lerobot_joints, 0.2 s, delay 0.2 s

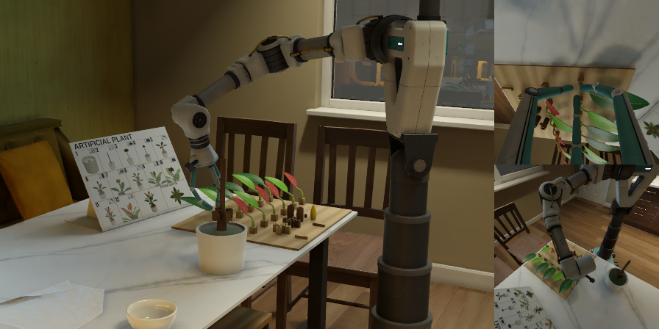R joints 80 52 -110 76 -92 77 -89, 480 -372 93, -23 -15 -96, 43 -90 4, 16, tips 0 -14 200, 12 7 200, -12 7 199. Torso joints 467. Base. Camera 656 1736 698, -13 -97 -22, -99 13 1
{"j1.pos": 79.7, "j2.pos": 51.9, "j3.pos": -109.8, "j4.pos": 75.7, "j5.pos": -92.2, "j6.pos": 76.8, "j7.pos": -89.5, "grip.pos": 9, "thumb_x.pos": 0.0, "thumb_y.pos": -14.4, "thumb_z.pos": 199.6, "index_x.pos": 12.2, "index_y.pos": 7.2, "index_z.pos": 199.6, "middle_x.pos": -12.4, "middle_y.pos": 7.4, "middle_z.pos": 199.3, "t1.pos": 467.5, "forward.pos": 0.0, "left.pos": 0.0, "turn_left.pos": 0.0}

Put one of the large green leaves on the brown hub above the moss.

{"j1.pos": 76.4, "j2.pos": 50.9, "j3.pos": -110.2, "j4.pos": 72.3, "j5.pos": -92.7, "j6.pos": 74.2, "j7.pos": -91.6, "grip.pos": 9, "thumb_x.pos": 0.0, "thumb_y.pos": -14.0, "thumb_z.pos": 199.2, "index_x.pos": 12.0, "index_y.pos": 6.9, "index_z.pos": 199.2, "middle_x.pos": -12.6, "middle_y.pos": 7.6, "middle_z.pos": 199.4, "t1.pos": 467.5, "forward.pos": 0.0, "left.pos": 0.1, "turn_left.pos": 0.0}
